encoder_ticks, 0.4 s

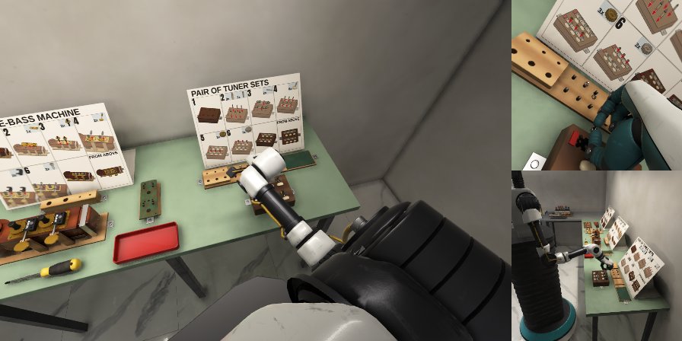R joints 2 16 95 0 -63 27, 457 -363 56, 1 0 -100, 92 -39 1, 0, tips 18 35 106, 19 54 108, 7 44 64, -10 42 57, -22 41 52. Torso joints 451. Base. Head -38 52. Camera 49 -51 747, 49 -38 -78, -62 -79 0
2070,2231,3131,2046,1331,2360,0,18,35,106,19,54,108,7,44,64,-10,42,57,-22,41,52,451,0,0,2048,1614,2634

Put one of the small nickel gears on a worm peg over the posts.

2028,2244,3149,2052,1351,2374,0,17,38,105,19,51,106,6,44,65,-11,41,58,-22,41,52,451,0,0,2048,1614,2634
